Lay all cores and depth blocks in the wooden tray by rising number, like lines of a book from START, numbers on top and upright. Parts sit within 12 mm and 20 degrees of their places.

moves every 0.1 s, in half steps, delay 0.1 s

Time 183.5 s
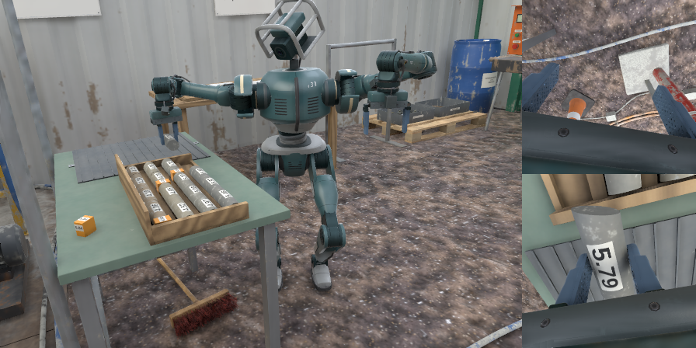C521 R407605605499600500411499455042e401563681 L593588547500600500600500500110e641545605

R572498416
R569498416500500500500
R563498424
R555498436
R533498462
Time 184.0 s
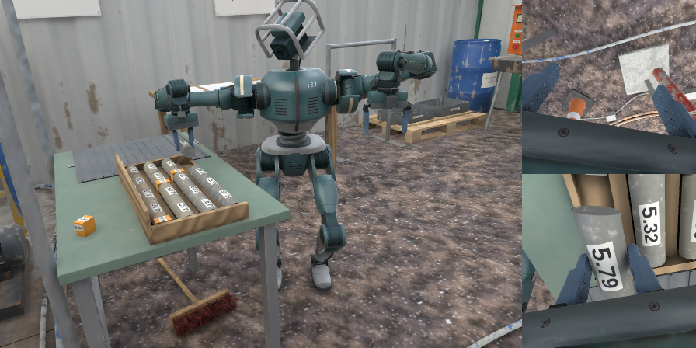C521 R426605583499600500411500455042e396572651 L593588547500600500600500500110e641545605

hold
hold
R499498501
hold
hold
R500510500
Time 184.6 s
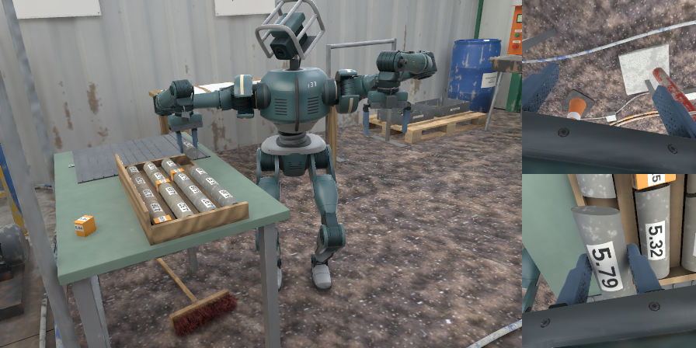C521 R428605580499600500411499455042e397575644 L593588547500600500600500500110e641545605

R500524500
R499542501
R500556500
R501554496
R503540492
